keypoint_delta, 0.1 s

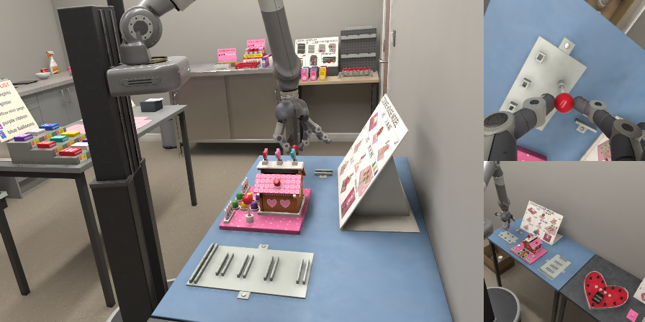R 150 459 1357, 6 100 2, 97 -6 24, 22, tips 0 -24 176, 30 114 165, 0 21 178, -30 114 165. Base. Camera 546, -3 34 94, 100 9 0

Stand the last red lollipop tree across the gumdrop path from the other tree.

R497482495514499504485501498t500509497i500492505m500486495r500492505 B500500500
